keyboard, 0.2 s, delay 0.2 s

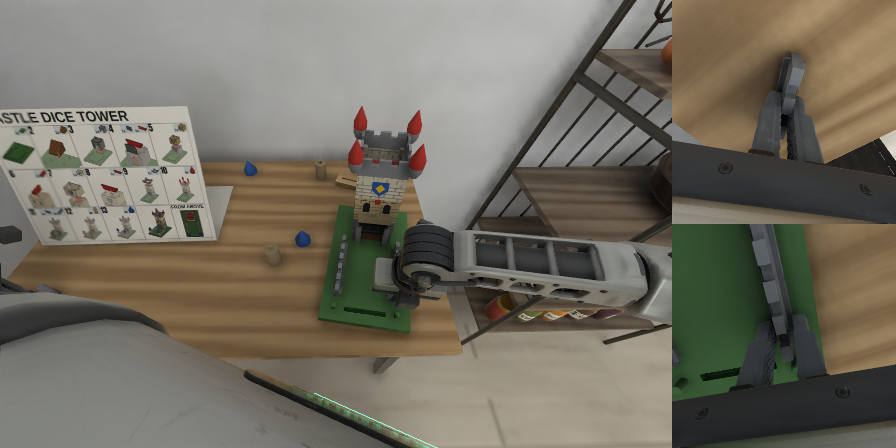R 121 486 197, 2 99 14, 99 0 -14, 18. L -626 497 188, 0 100 0, 65 0 -76, 8. Base. Head 20 53. Camera 525, 0 79 61, 100 0 0

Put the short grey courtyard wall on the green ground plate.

R> d3 r35 w1 k1 L> d24 r17 w10 e1 x8
